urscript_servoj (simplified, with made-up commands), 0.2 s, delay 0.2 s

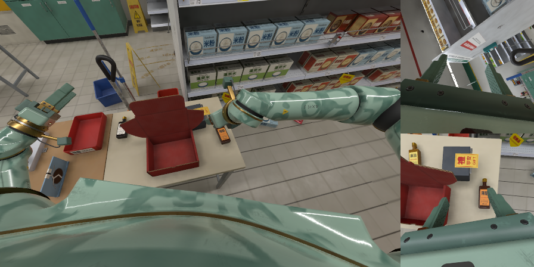R joints 82 28 -97 124 -164 87 40, 422 -18 1051, 50 28 -82, 59 -80 8, 76. L joints -21 23 48 118 -81 55 -39, 377 458 1157, 94 -32 11, 31 69 -65, 76. Torso joints 430. Base. Camera 104 8 1451, 51 6 -86, 13 -99 0
right: servoj([1.4342, 0.4965, -1.6876, 2.1618, -2.8589, 1.5223, 0.6911])
right: rq_move(79)
left: servoj([-0.3667, 0.4000, 0.8353, 2.0528, -1.4208, 0.9613, -0.6774])
left: rq_move(79)
set_torso([0.430])
set_base([0.000, 0.000, 0.0000])

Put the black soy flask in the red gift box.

right: servoj([1.5621, 0.4259, -2.0023, 2.0411, -2.8412, 1.2857, 1.0372])
left: servoj([-0.2947, 0.3038, 0.8499, 1.9763, -1.3344, 0.9270, -0.5707])
set_base([0.000, 0.000, -0.0002])
